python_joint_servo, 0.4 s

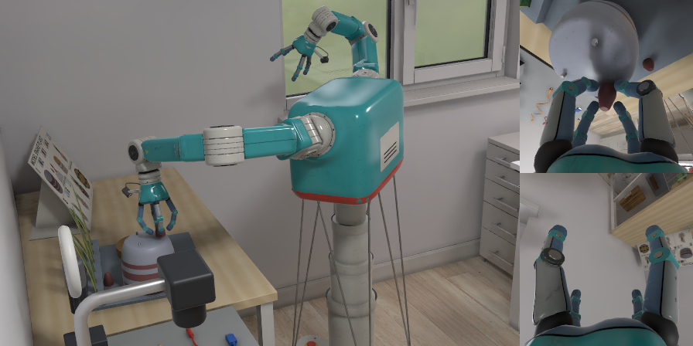R joints 97 91 -35 139 105 -98 30, 329 -278 434, 64 1 -76, 53 72 46, 126, tips 0 -73 123, 72 0 123, 0 72 123, -72 0 123. L joints 58 101 -65 103 97 -90 153, 339 555 164, -20 14 -97, 69 -68 -24, 35, tips 0 24 123, 24 0 123, 0 -24 123, -25 0 123. Torso joints 437. Base. Camera -674 1853 920, 44 -82 -35, -89 -46 -5
right.servo_j([1.693, 1.593, -0.613, 2.429, 1.838, -1.710, 0.515])
right.gripper.move(0.126)
right.move_thumb(0.000, -0.073, 0.123)
right.move_index(0.072, 0.000, 0.123)
right.move_middle(0.000, 0.072, 0.123)
right.move_ring(-0.072, 0.000, 0.123)
left.servo_j([1.005, 1.757, -1.133, 1.805, 1.685, -1.578, 2.673])
left.gripper.move(0.035)
left.move_thumb(0.000, 0.024, 0.123)
left.move_index(0.024, 0.000, 0.123)
left.move_middle(0.000, -0.024, 0.123)
left.move_ring(-0.025, 0.000, 0.123)
torso.move(0.437)
base.move(0.000, 0.000, 0.000)

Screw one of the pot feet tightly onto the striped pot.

left.servo_j([0.942, 1.881, -1.135, 1.859, 1.779, -1.344, 2.597])
left.gripper.move(0.036)
left.move_thumb(0.000, 0.025, 0.123)
left.move_middle(0.000, -0.025, 0.123)
left.move_ring(-0.024, 0.000, 0.123)
